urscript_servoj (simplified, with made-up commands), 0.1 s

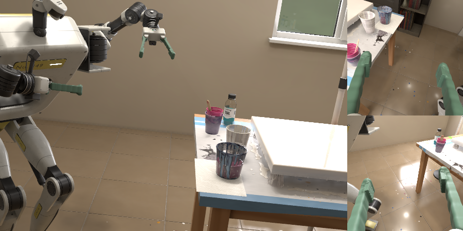R joints 100 44 -33 121 -63 37 -117, 469 -69 242, -27 92 -28, 92 33 19, 124. L joints 136 146 -53 136 -51 54 -89, 306 492 292, 75 -45 -48, -52 -85 -1, 124. Torso joints 208. Camera 1748 -849 673, -66 68 -31, 69 72 10
right: servoj([1.7495, 0.7653, -0.5828, 2.1033, -1.0930, 0.6472, -2.0495])
right: rq_move(0)
left: servoj([2.3751, 2.5400, -0.9172, 2.3726, -0.8842, 0.9387, -1.5469])
left: rq_move(0)
set_torso([0.208])

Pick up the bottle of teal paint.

right: servoj([1.7688, 0.7689, -0.5674, 2.1290, -1.0860, 0.6455, -2.0198])
left: servoj([2.3847, 2.5556, -0.8979, 2.3640, -0.8818, 0.9661, -1.5436])
set_torso([0.185])
